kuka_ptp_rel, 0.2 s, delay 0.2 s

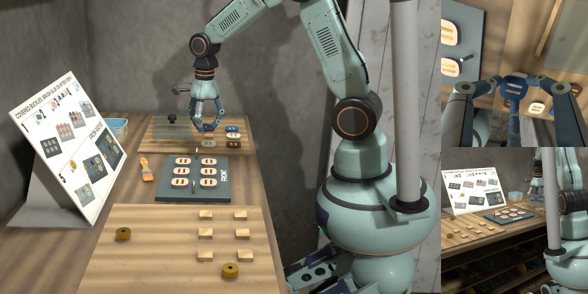R joints 28 11 109 6 50 74, 379 -202 90, 1 -1 -100, -26 -96 1, 47, tips 0 -32 146, 27 15 146, -27 16 146. Torso joints 150. Base. Camera 361 1170 539, -3 -93 -36, -100 2 3

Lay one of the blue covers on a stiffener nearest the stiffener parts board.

PTP_REL {A1 -6.27, A2 -0.89, A3 0.76, A4 -1.61, A5 -0.31, A6 7.20}
GRIP(32.2)
